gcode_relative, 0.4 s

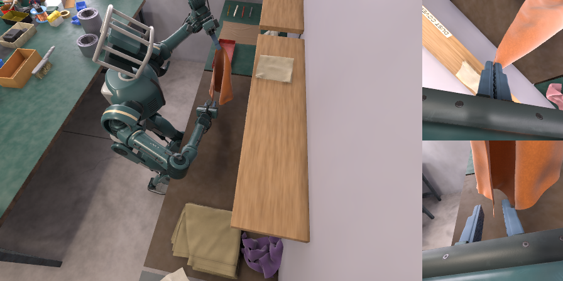R 384 123 924, 6 95 -31, 100 -4 7, 30. L 403 208 1230, 53 -33 -78, -22 84 -50, 2. Base. Camera 531 -738 1929, -9 52 -85, 99 17 0

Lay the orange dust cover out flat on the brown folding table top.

T1 G91 G1 X-0.4 Y1.8 Z-1.0
T2 G91 G1 X0.0 Y0.0 Z0.0 A0.0 B0.0 C0.0 S3.9
